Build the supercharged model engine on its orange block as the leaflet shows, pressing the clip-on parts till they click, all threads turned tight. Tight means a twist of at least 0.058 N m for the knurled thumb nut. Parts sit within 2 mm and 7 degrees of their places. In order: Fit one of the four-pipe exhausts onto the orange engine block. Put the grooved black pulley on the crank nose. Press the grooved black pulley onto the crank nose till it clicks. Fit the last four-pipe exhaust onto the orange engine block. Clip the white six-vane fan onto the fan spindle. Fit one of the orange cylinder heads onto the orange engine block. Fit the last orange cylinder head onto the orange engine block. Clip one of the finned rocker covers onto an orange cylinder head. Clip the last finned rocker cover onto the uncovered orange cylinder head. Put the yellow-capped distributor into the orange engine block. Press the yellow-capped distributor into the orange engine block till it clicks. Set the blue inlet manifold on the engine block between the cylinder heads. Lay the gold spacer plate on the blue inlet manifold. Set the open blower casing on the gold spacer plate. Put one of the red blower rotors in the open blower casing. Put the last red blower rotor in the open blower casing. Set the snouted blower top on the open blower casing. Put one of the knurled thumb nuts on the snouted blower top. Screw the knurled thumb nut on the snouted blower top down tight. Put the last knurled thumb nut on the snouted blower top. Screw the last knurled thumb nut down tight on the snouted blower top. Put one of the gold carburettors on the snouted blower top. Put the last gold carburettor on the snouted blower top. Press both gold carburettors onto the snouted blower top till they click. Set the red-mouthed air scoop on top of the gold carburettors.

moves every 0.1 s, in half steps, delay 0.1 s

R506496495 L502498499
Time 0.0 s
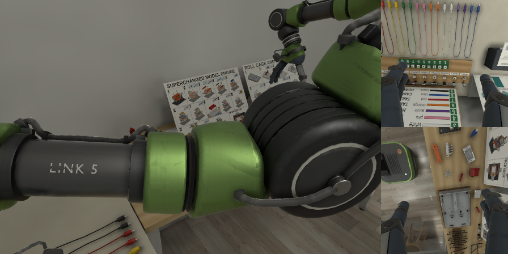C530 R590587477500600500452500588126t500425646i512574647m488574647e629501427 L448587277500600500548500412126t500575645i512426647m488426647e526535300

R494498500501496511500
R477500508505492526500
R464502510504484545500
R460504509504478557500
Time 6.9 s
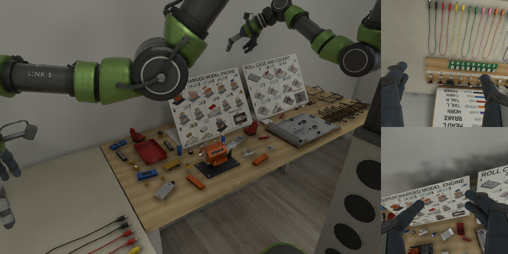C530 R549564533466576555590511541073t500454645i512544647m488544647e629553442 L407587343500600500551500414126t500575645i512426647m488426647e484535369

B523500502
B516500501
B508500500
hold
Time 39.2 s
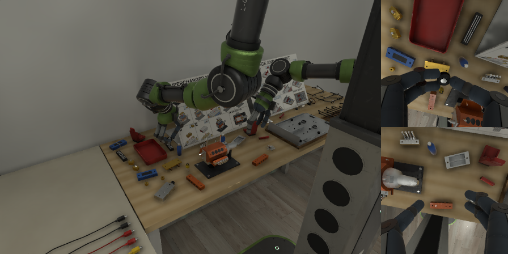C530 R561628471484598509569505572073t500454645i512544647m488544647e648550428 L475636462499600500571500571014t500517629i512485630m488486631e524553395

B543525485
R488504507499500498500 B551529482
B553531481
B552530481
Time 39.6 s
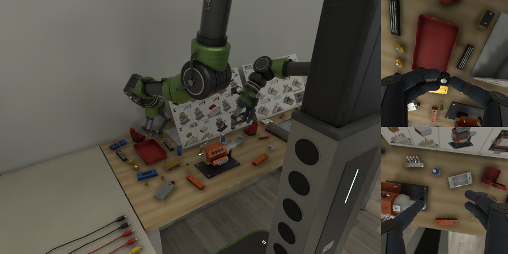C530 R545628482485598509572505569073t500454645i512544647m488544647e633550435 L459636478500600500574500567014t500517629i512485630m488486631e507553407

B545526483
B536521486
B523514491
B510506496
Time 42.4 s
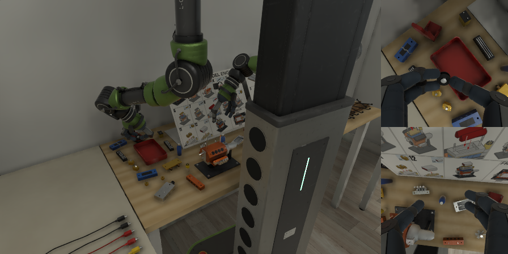C530 R530628495485598510576505565073t500454645i512544647m488544647e613550445 L441639470498589546597512480014t500516629i512485630m488486631e497554413

L482532447562572503500
L491530433562570503500
L507526412560572501500
L526522397557572496500
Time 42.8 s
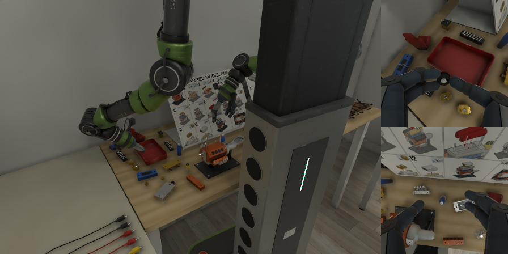C530 R530628495485598510576505565073t500454645i512544647m488544647e613550445 L439644463519570569583525451014t500516629i512485630m488486631e486554417

L557516385551572490500
L586512384544570484500
L619508399534562477500
L642506421523554471500
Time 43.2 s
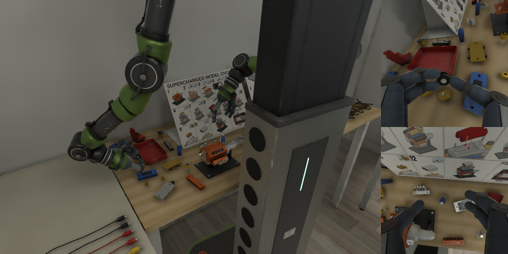C530 R530628495485598510576505565073t500454645i512544647m488544647e613550445 L448647446549548573563538433014t500516629i512485630m488486631e469551416

L660504451513544468500
L668504474508534467500
L673500492502524465500
L672498504497516466500
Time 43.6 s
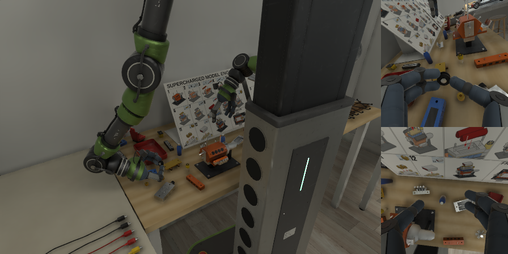C530 R530628495485598510576505565073t500454645i512544647m488544647e613550445 L472647438571532563553534423014t500516629i512485630m488486631e467550415

L658494507497510468500
L641492508496506472500
L614490510498504479500
L586492513498502487500
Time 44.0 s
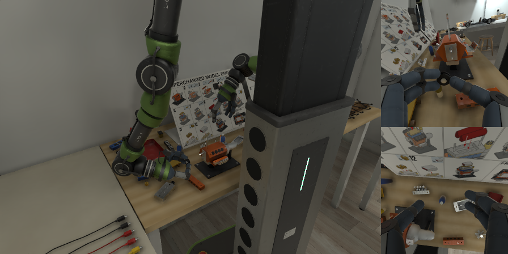C530 R530628495485598510576505565073t500454645i512544647m488544647e613550445 L496646439579520558554524419014t500516629i512485630m488486631e476552416

L553496511
L529496507
L512498503501500498500
hold
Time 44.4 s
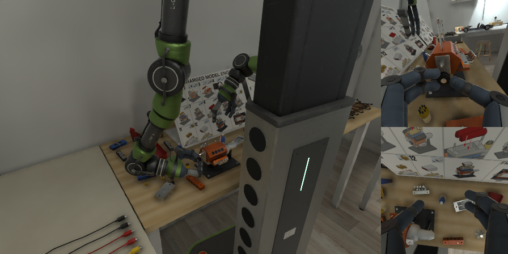C530 R530628495485598510576505565073t500454645i512544647m488544647e613550445 L504645441580517557554521418014t500516629i512485630m488486631e484553416

hold
hold
hold
hold
hold
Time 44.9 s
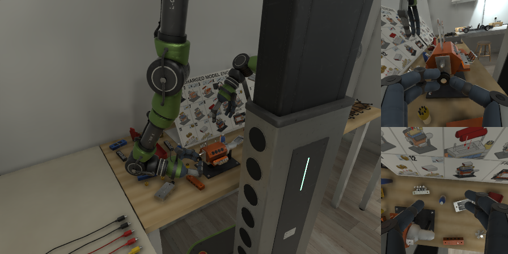C530 R530628495485598510576505565073t500454645i512544647m488544647e613550445 L505645441580517557554521418014t500516629i512485630m488486631e483553417

L502500499
L502500501
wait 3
L506500502501498498500
L510498503503496497500
L512498503
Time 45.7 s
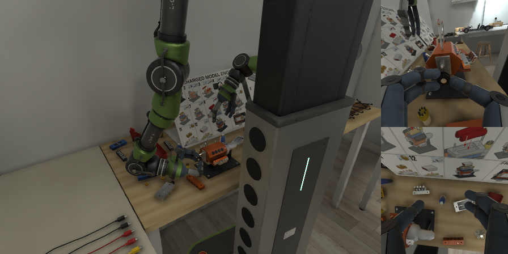C530 R530628495485598510576505565073t500454645i512544647m488544647e613550445 L505646441580516558554521419014t500516629i512485630m488486631e483553417

L509498505
L507498504
L505500504
hold
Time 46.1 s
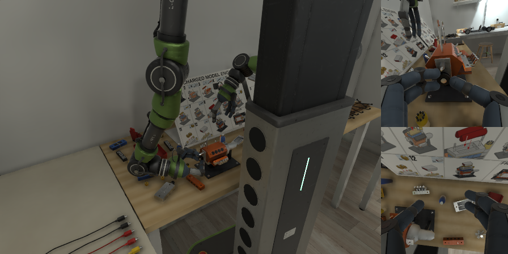C530 R530628495485598510576505565073t500454645i512544647m488544647e613550445 L506645442579515559556521420014t500516629i512485630m488486631e483553417

L502502501
L502502499
hold
L505500497
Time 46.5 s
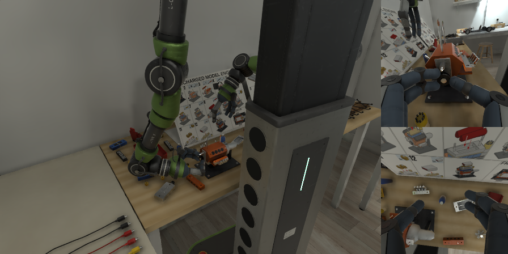C530 R530628495485598510576505565073t500454645i512544647m488544647e613550445 L506646442579515559556521420014t500516629i512485630m488486631e482553417

hold
L508498500t500499499i500502499
L509498505i500503499
Lt500498499m500502499
